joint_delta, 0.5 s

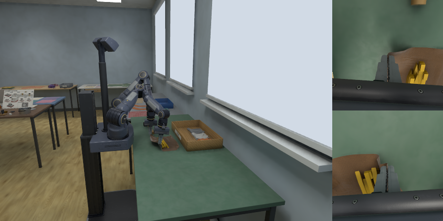R joints -57 83 -82 117 -112 -68 38, 370 -177 71, -15 0 -99, -99 -1 15, 2. L joints -7 45 19 124 -56 38 -14, 324 71 58, -6 0 -100, 100 1 -6, 2. Torso joints 596. Base. Camera 144 -1588 688, 19 95 -25, 98 -19 0

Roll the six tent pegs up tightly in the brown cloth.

R536513502422441439555498 L551502550431589591387498 B500500500
